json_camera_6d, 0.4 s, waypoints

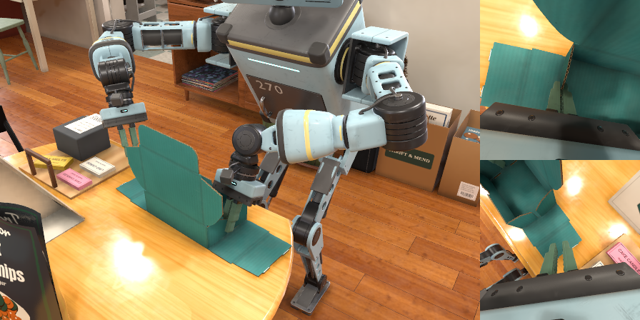R -284 -22 1168, 20 98 8, -90 22 -37, 12. L -28 151 1021, -26 94 22, -76 -34 55, 2. Base. Camera 690, 0 -85 -52
{"right": {"position": [-0.284, -0.022, 1.168], "rotation": [0.376, 0.001, -0.927, -0.905, 0.218, -0.367], "gripper": 0.012}, "left": {"position": [-0.028, 0.151, 1.021], "rotation": [-0.591, 0.022, -0.806, -0.764, -0.337, 0.550], "gripper": 0.002}, "base": [0.000, 0.000, 0.000]}

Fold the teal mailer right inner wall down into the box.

{"right": {"position": [-0.330, -0.014, 1.210], "rotation": [0.235, -0.147, -0.961, -0.955, 0.151, -0.256], "gripper": 0.000}, "left": {"position": [-0.028, 0.153, 1.022], "rotation": [-0.590, 0.024, -0.807, -0.765, -0.336, 0.550], "gripper": 0.000}, "base": [0.000, 0.000, 0.000]}
